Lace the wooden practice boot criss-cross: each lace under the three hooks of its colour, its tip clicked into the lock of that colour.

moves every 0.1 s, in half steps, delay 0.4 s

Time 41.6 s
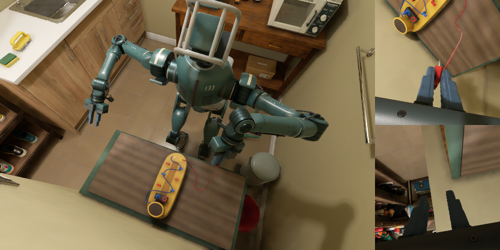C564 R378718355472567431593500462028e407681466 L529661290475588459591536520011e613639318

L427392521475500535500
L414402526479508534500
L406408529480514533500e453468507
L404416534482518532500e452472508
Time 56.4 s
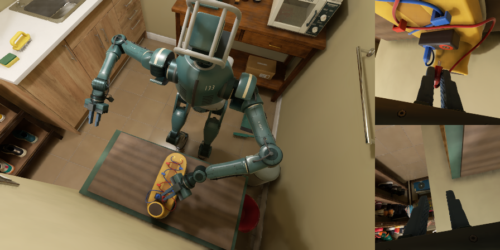C564 R378718355472567431593500462028e407681466 L476726264424549459548500412011e588673300

L501512497
L505520496498500501500
L503520497
L502518499e501526502
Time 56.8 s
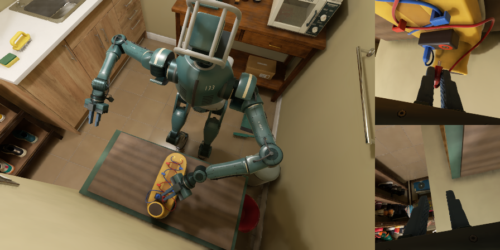C564 R378718355472567431593500462028e407681466 L477726264424550459548500412011e588673300

L500514500e503526503
L500514500e503524503
L499512498e503518503
L500514500e499520503
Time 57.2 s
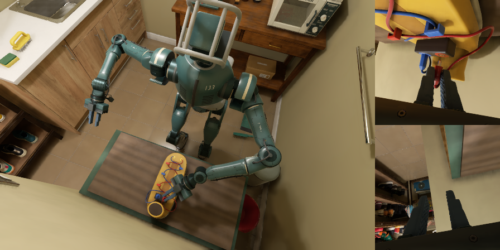C564 R378718355472567431593500462028e407680466 L477729263424549458548500412011e589678300

L500516500
L501518502
L501518502
hold
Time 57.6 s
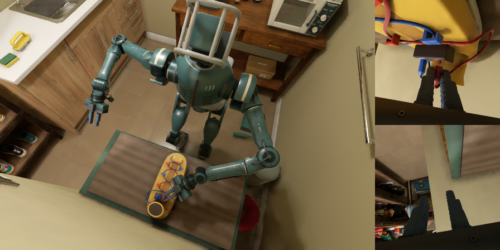C564 R378718355472567431593500462028e407681466 L477732263423548458548499412011e589683301

hold
L501520504505500496500
L501526502504500494500
L501534502
